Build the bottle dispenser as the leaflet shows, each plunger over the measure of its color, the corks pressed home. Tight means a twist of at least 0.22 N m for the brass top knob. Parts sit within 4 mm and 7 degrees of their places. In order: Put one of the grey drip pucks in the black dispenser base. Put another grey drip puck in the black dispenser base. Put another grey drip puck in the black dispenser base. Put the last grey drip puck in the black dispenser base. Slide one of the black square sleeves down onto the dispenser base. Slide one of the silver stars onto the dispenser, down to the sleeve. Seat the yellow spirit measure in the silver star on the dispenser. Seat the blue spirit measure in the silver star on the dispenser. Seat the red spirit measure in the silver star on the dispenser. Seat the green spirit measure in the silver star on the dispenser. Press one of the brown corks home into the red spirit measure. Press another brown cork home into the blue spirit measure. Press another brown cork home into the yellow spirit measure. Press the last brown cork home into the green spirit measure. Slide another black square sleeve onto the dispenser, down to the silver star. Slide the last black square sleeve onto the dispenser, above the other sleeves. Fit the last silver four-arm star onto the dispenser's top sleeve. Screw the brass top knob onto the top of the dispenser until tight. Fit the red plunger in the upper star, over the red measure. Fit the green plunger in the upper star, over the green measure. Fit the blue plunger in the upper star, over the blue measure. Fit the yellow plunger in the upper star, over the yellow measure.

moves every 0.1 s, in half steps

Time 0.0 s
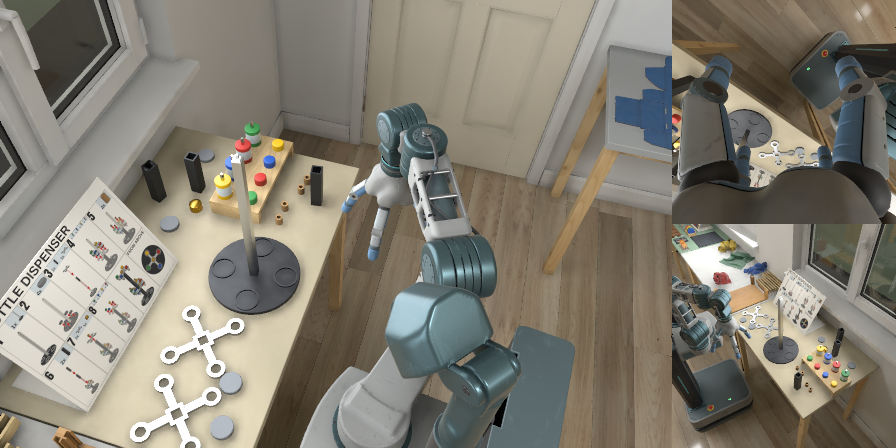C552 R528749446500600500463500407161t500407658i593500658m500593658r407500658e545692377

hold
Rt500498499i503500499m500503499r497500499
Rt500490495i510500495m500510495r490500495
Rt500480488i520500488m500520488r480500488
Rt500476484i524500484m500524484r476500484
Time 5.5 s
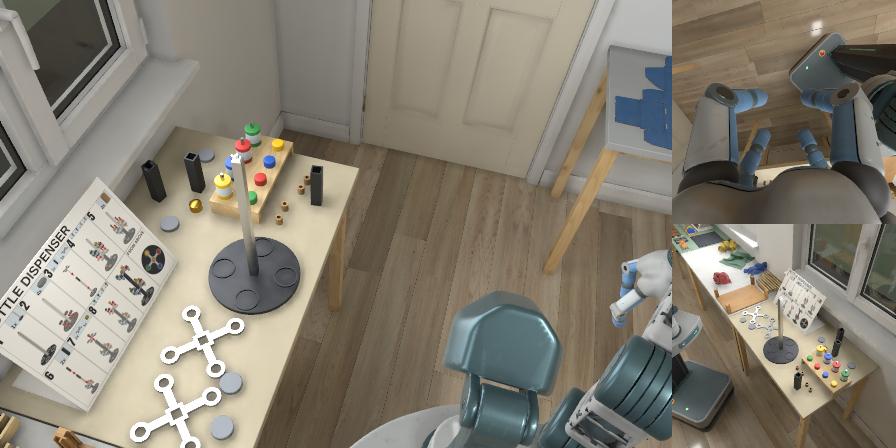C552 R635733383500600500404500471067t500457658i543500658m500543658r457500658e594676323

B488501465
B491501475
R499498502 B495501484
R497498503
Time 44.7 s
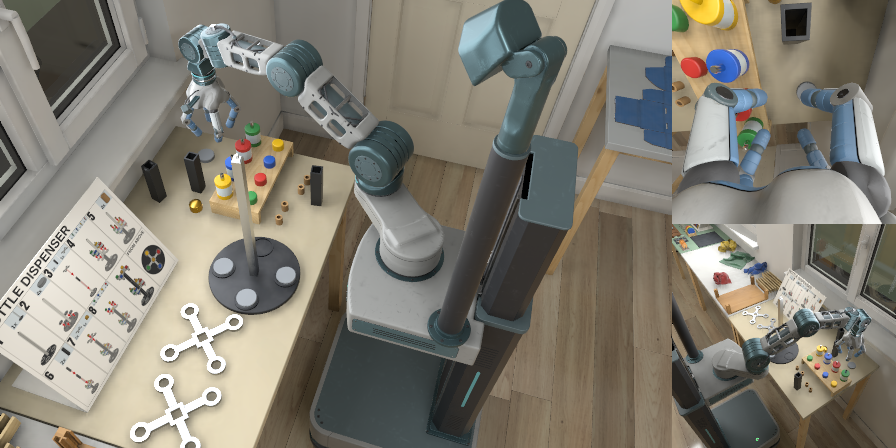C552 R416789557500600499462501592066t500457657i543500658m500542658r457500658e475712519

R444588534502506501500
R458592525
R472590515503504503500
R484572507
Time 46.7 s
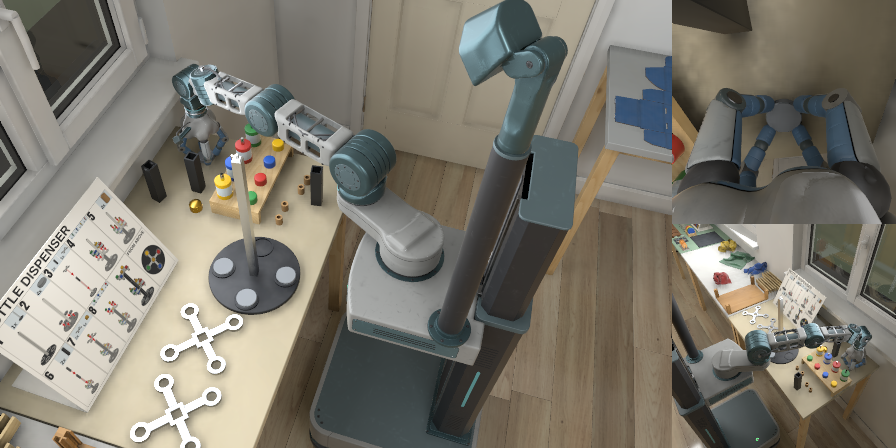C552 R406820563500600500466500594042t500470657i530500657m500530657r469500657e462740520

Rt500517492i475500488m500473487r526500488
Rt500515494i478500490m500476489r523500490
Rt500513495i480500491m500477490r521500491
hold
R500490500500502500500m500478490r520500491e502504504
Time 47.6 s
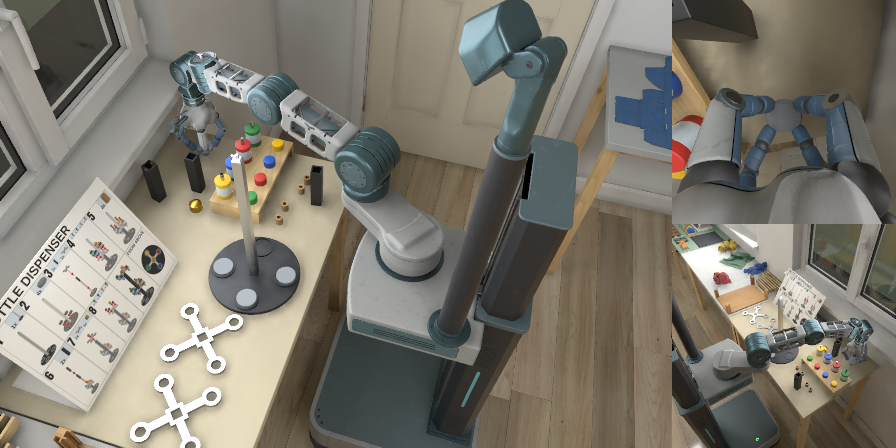C552 R407806562500600500475500597041t500470656i530500657m500530657r470500657e464732520

R528404466498526499500
R541410454498530499500
R547420443497532497500
R553434432497532497500t500513495i480500491m500478490e561412470
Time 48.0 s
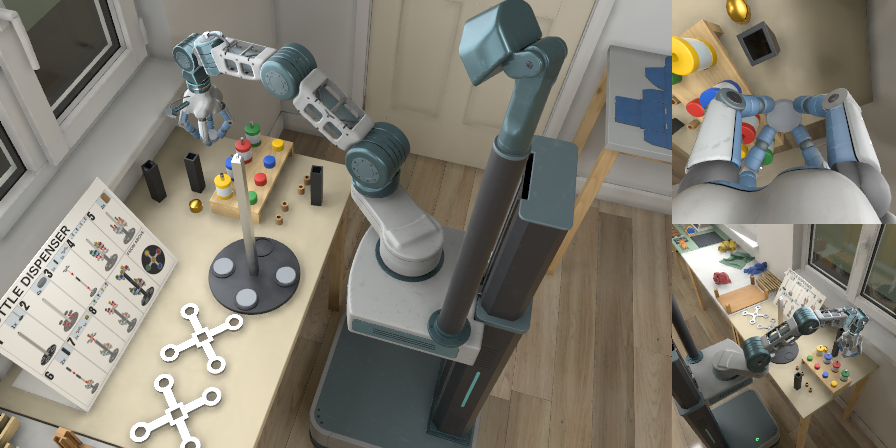C552 R415789551500600500497500600041t500470656i530500657m500530657r470500657e474709516

R557448425497534497500e566422467
R562460419497534497500
R562468416497536497500
R561480413497536497500
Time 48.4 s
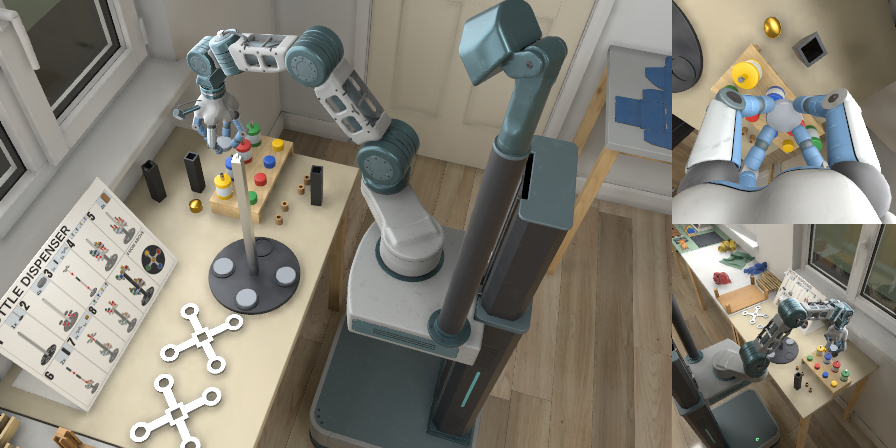C552 R427781537501600499519501598041t500470657i530500657m500530657r470500657e488693508

R561490410497536497500
R558504408497536497500
R552518408498536496500
R548534410498536496500
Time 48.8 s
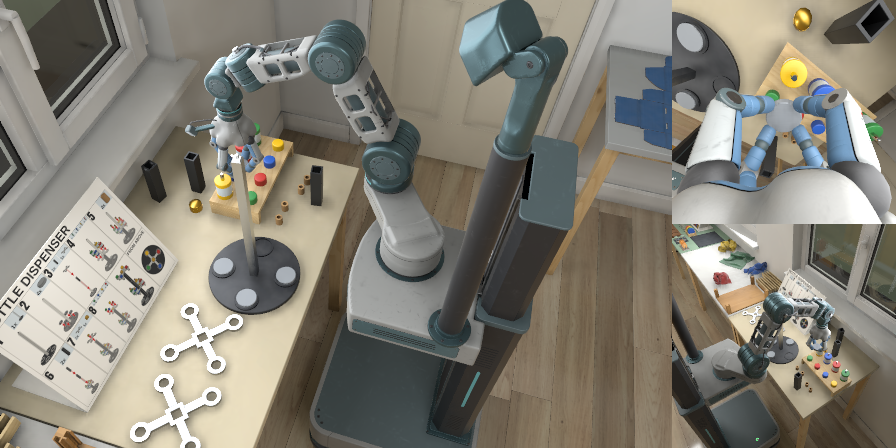C552 R440783515502600498547501588041t500470657i530500657m500530657r470500657e499684499

R541546412498534496500
R536556416497534497500
R532562420497532497500
R531566422497530497500
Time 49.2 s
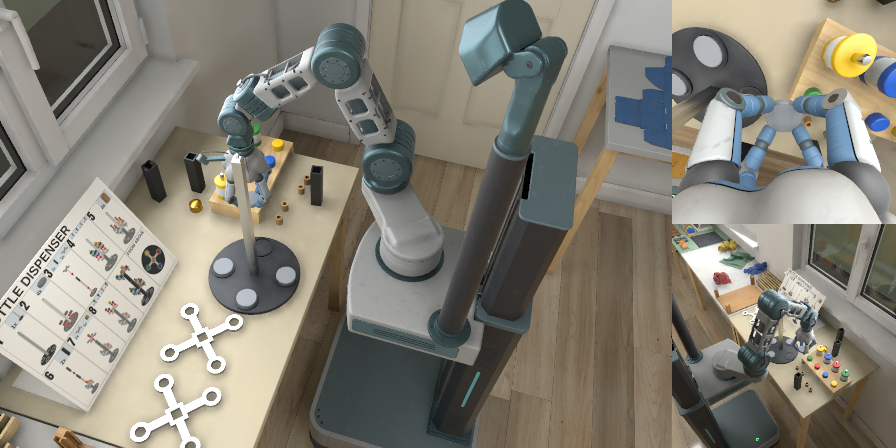C552 R448795497503600496567501574041t500470657i530500657m500530657r470500657e500682494

R528570425500528497500e477514478
R525568429500524497500
R520560441498518499500
R514548455499514502500
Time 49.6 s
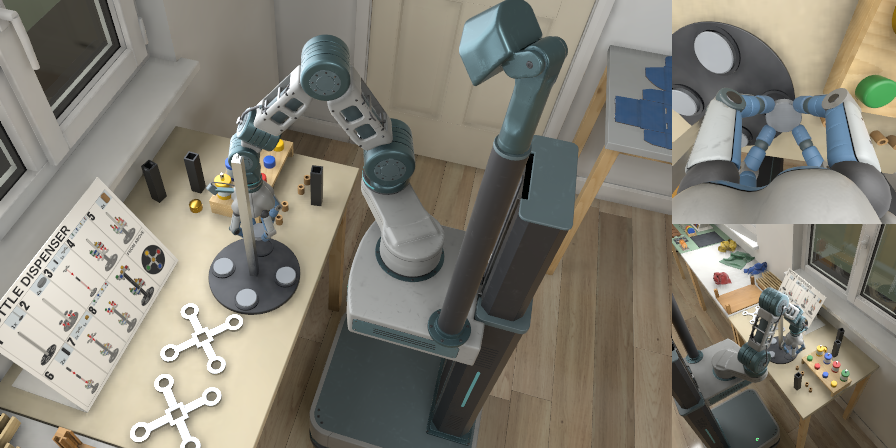C552 R452807485504600496578500563041t500470657i530500657m500530657r470500657e494685489

R510534469500510500500
R507520485
R502510494
hold
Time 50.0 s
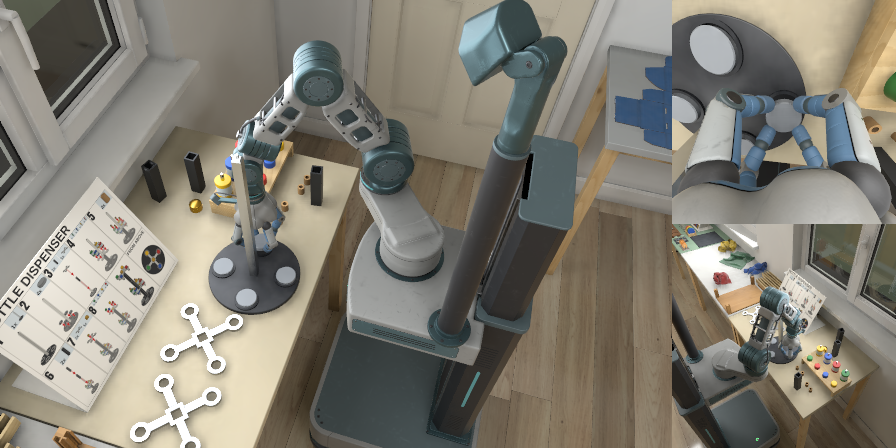C552 R454813480504600496581500559041t500470657i530500657m500530657r470500657e490687486

hold
R500498500
R500500500
R500506500
R500512500
R499516502498500499500i481500492m499478490
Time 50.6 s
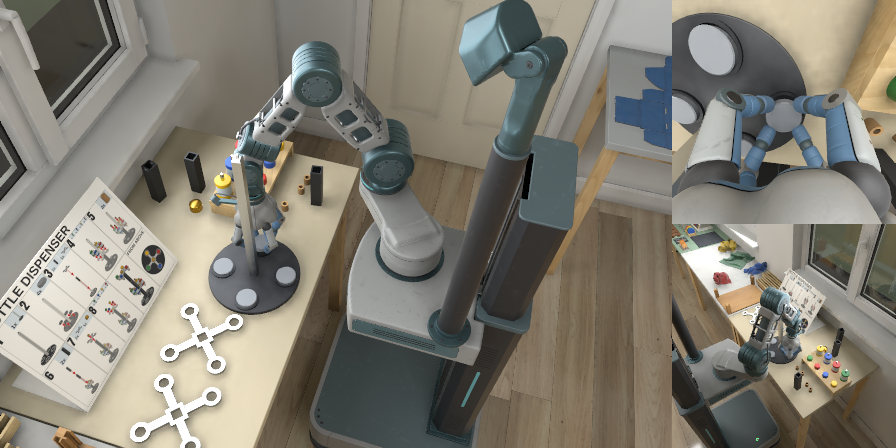C552 R454814480504600495581500559041t500470657i530500657m500530657r470500657e489688486

R500516500
R500510500
hold
hold
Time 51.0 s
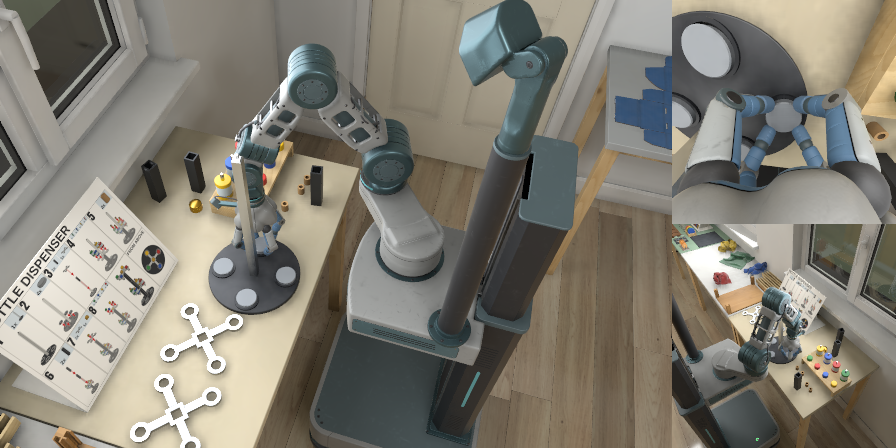C552 R453816480504600495581500559041t500470657i530500657m500530657r470500657e488689486

Rt500510496i486500494m499483493r516500493
Rt500503499i495500498m500494498r505500498
Rt500499500i501500500m500501500r499500500
Rt500497500i503500500m500503500r497500500
Rt500495500i505500500m500505500r495500500
Rt500490500i510500500m500510500r491500500
Rt500492501i511500501
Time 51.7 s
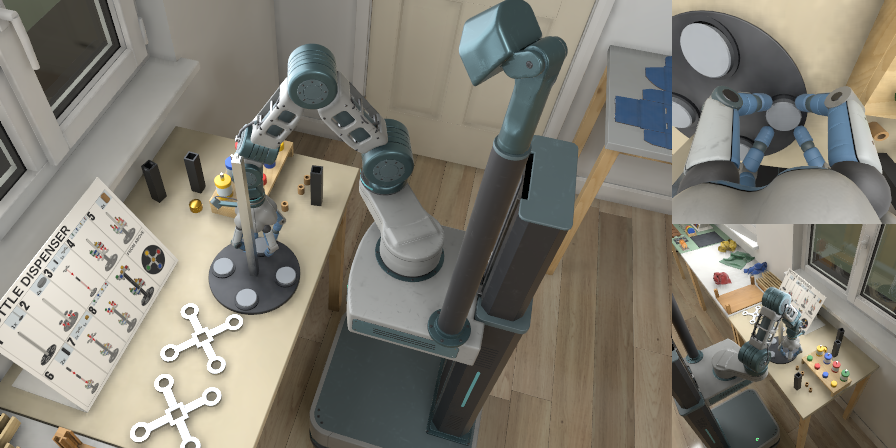C552 R454816480504600495581500559052t500464657i535500657m500535657r464500657e488689486

Ri507500501m500506500
Ri502500500m500502500r498500500
hold
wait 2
R500486500
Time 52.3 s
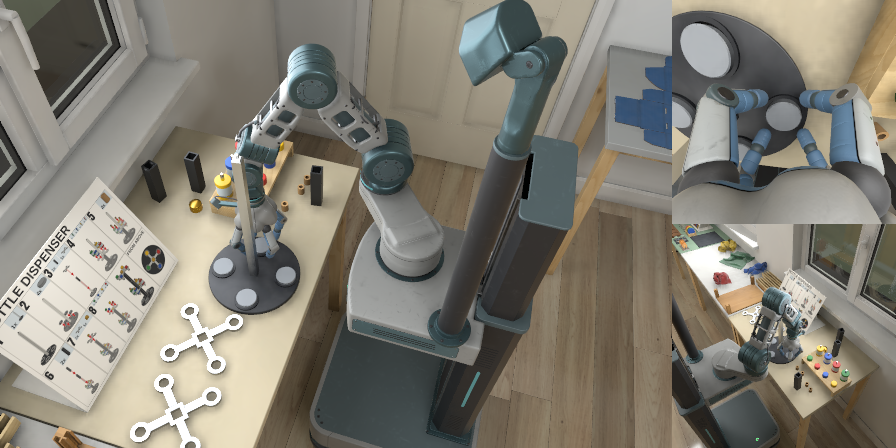C552 R454816480504600495581500559064t500459658i541500657m500541658r459500657e488689486

R496470502
R481460510
R462456521
R443446531
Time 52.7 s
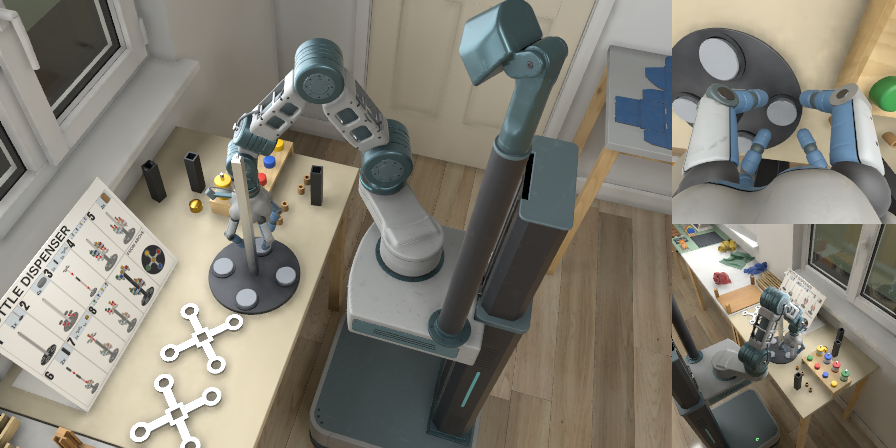C552 R449808482504600495581500559064t500459658i541500657m500541658r459500657e491686488

R433438538
R426434540
R425434537
R432442535
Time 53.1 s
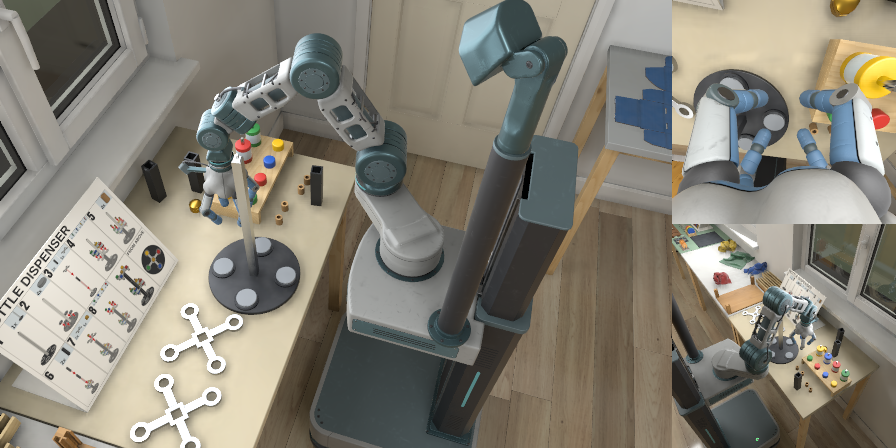C552 R437796490504600495581500559064t500459658i541500657m500541658r459500657e489686490

R439454533
R454470524
R469480516
R485490509
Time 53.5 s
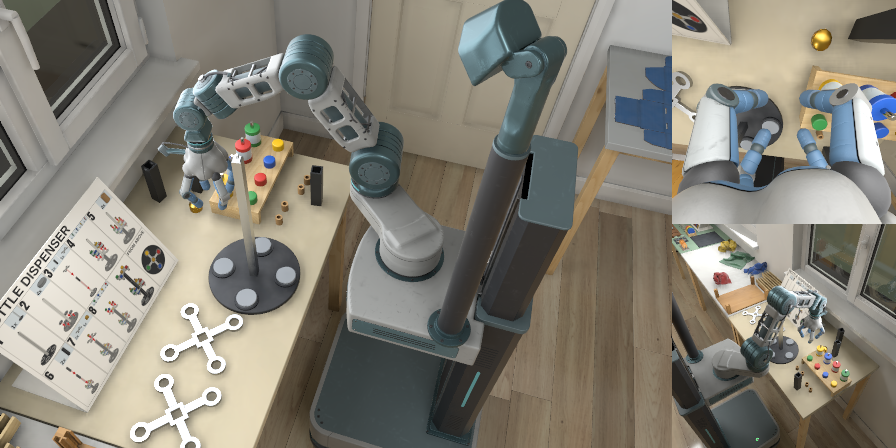C552 R425787496504600494581500559064t500459658i541500657m500541658r459500657e485688491

hold
hold
R500500500
hold
B496500500
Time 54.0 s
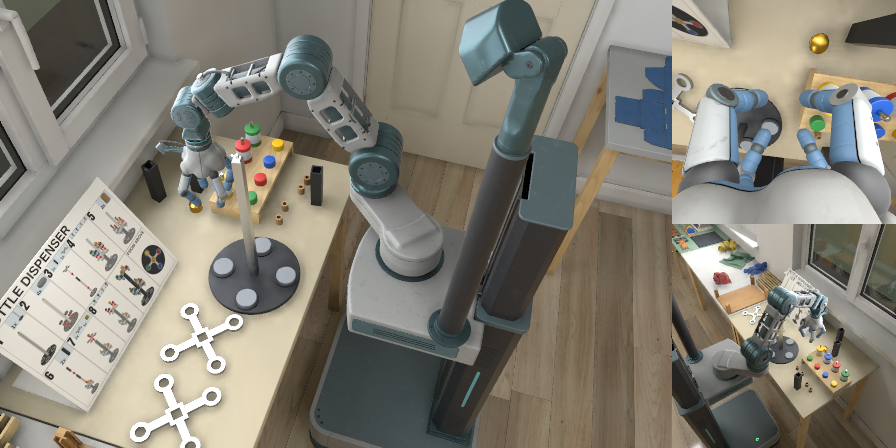C552 R424787496504600495581500559064t500459658i541500657m500541658r459500657e484688492

B484500500
B469500500
B457500500
B451500500
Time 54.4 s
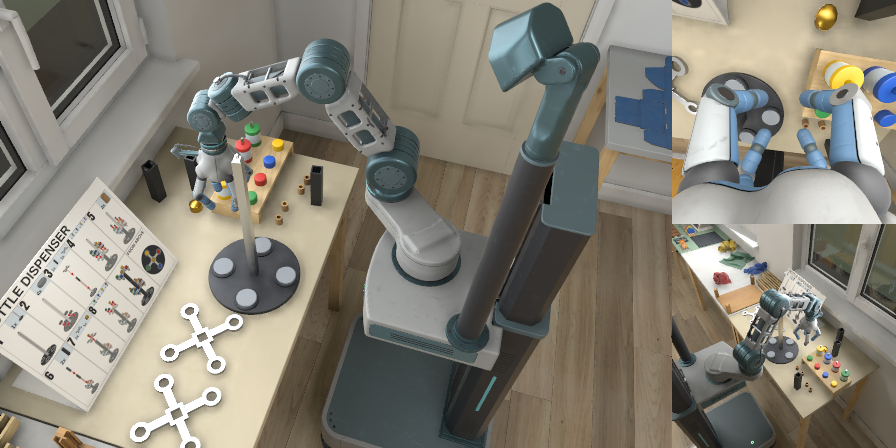C552 R436787493504600495581500559064t500459658i541500657m500541658r459500657e496688488

B451500500
B458500500
B471500500
B487500500
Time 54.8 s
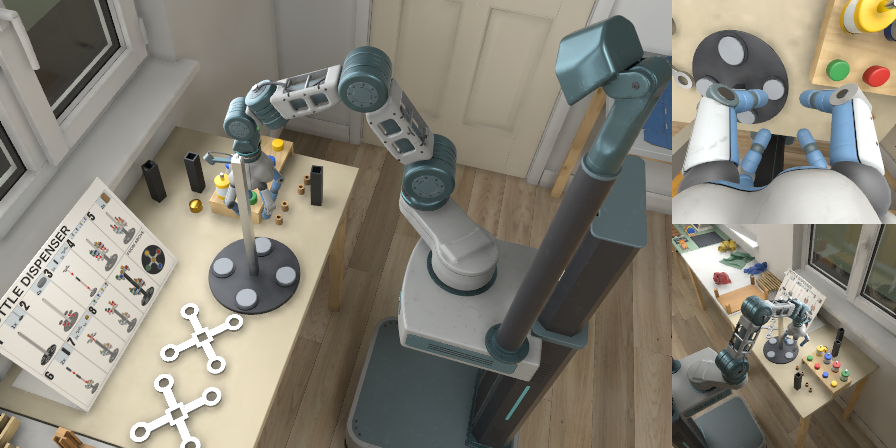C552 R454786488504600495581500559064t500459658i541500657m500541658r459500657e514688483

hold
hold
hold
hold
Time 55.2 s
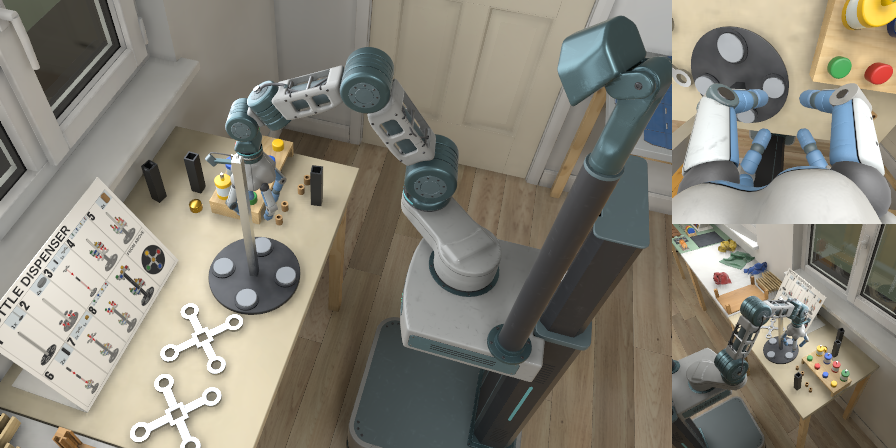C552 R454787488504600495581500559064t500459658i541500657m500541658r459500657e514688483

hold
hold
hold
R497500503e502508507
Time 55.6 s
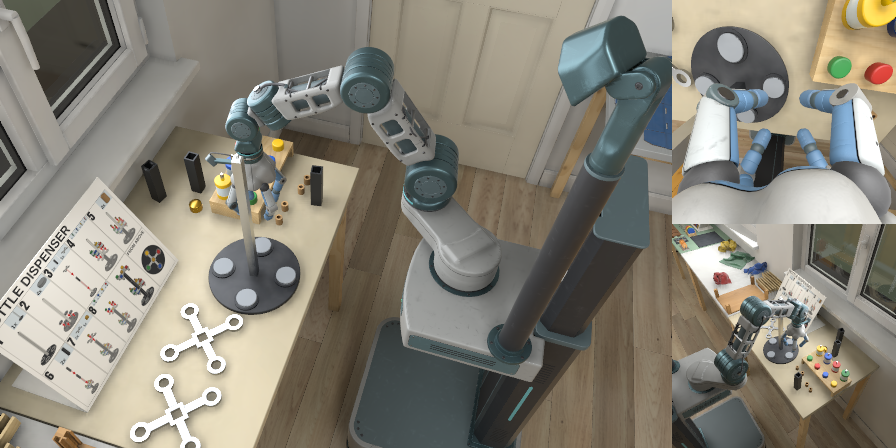C552 R454787488504600495581500559064t500459658i541500657m500541658r459500657e514688483

R496498505e507518514
Re513524516
R502500501e514528514
R503502497e515526510
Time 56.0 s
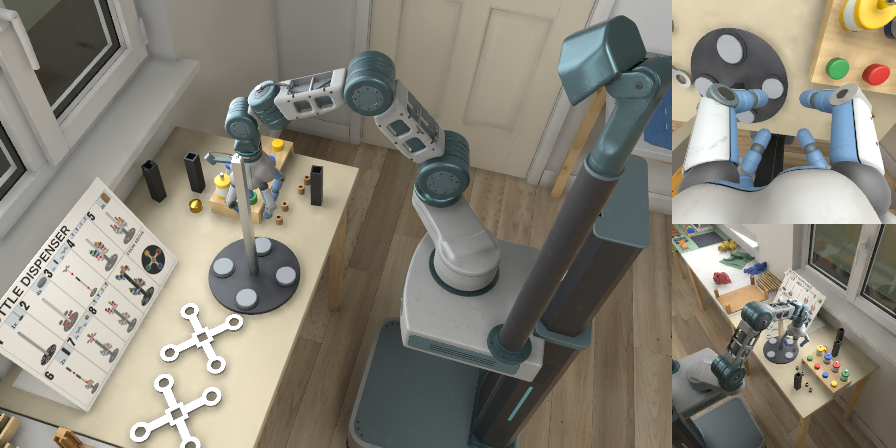C552 R453787488504600495580499559064t500459658i541500657m500541658r459500657e516692485

R503500497e513518506
R503500497e510512503
hold
hold
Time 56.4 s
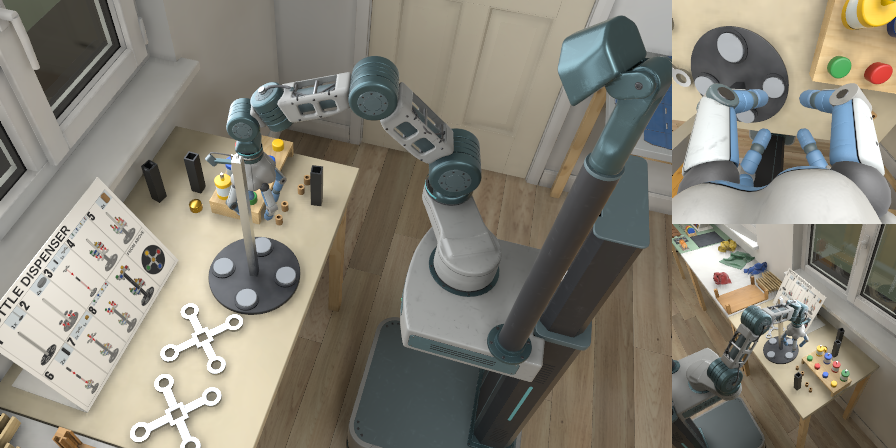C552 R454787488504600495581500559064t500459658i541500657m500541658r459500657e518695486

hold
R482500506
R460498517
R435500529
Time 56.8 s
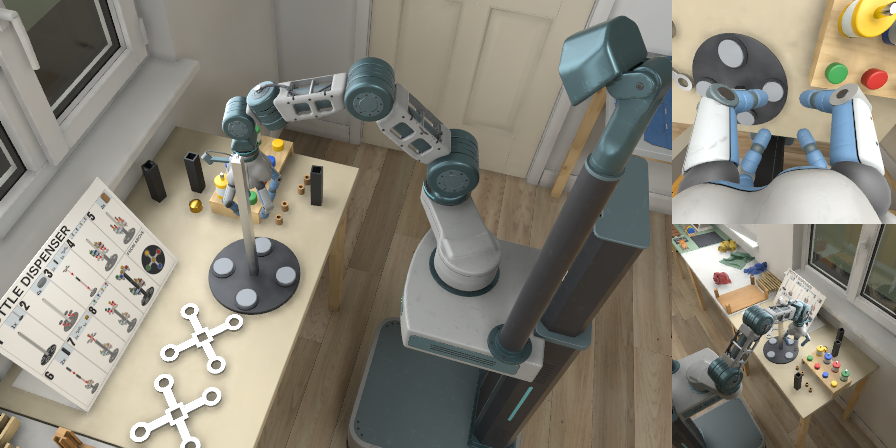C552 R450787489504600495581500559064t500459658i541500657m500541658r459500657e515697487

R419500535502498501500
R430498528502486504500
R453496516504472508500
R472494508507464511500
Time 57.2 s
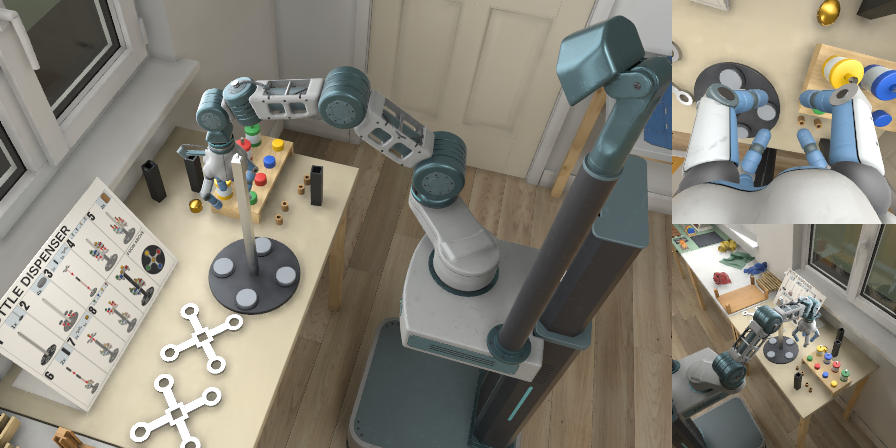C552 R436786495503600496574501567064t500459658i541500657m500541658r459500657e504703488

R478494505507462511500
R478494505507462511500
R479494506508462509500
R482494506508464509500e504508495
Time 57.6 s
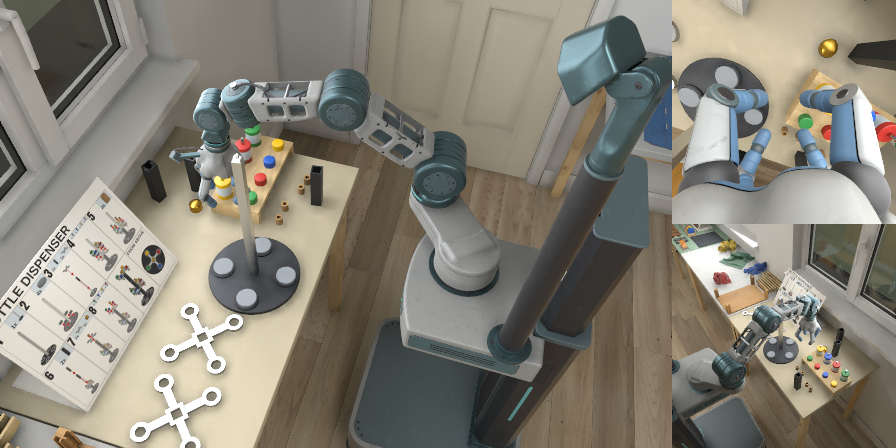C552 R431785496496600501552502585064t500459658i541500657m500541658r459500657e504703486

R481496505508464509500
R482498506509462508500
R483496504511462506500
R482498503511464506500
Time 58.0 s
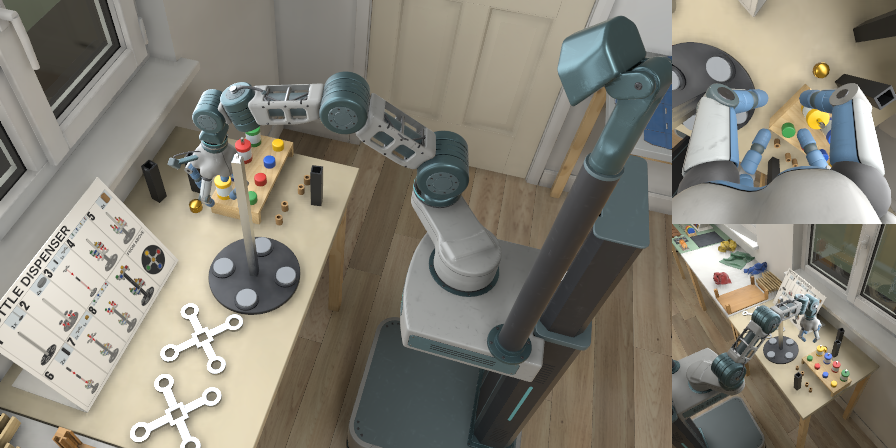C552 R427784498490599505527498596064t500459658i541500657m500541658r459500657e504704485

R483498504511464506500
R483500504511464506500
R483498504512464507500
R485500506513464506500
